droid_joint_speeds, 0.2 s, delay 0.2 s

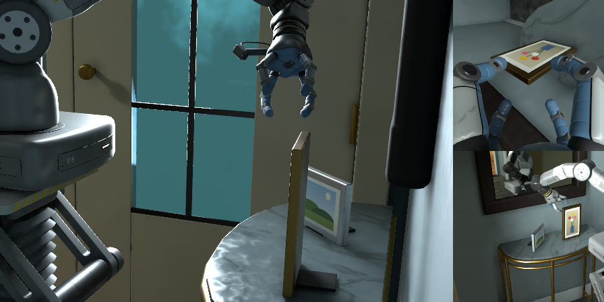R joints -39 51 64 -38 89 -5, 440 157 1008, 14 -67 -73, 65 62 -44, 71, tips 0 -42 123, 43 0 123, 0 42 123, -42 0 123. Torso joints 238. Camera 632 -856 1154, -27 94 -23, 96 29 4

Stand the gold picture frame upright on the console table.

[-0.02, -0.11, 0.21, 0.02, -0.03, 0.07, 0.43, 0.000, 0.000, 0.000, 0.000, 0.000, 0.000, 0.000, 0.000, 0.000, 0.000, 0.000, 0.000, 0.000]
